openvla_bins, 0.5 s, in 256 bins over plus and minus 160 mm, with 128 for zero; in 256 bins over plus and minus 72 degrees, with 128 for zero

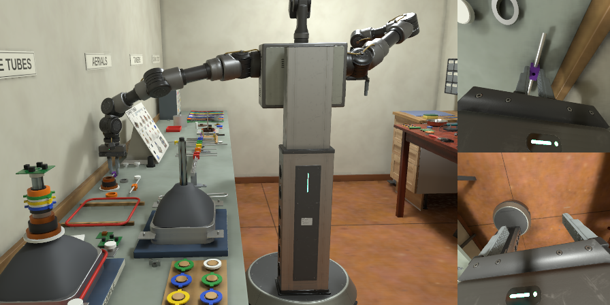R 671 -312 2165, 2 97 23, 99 -5 12, 110. L -511 85 1820, 2 97 22, -100 2 -3, 17. Base. Camera 516, -2 -97 -23

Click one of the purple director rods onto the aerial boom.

128 128 128 128 128 128 255 128 99 122 128 130 128 0 128 128 128
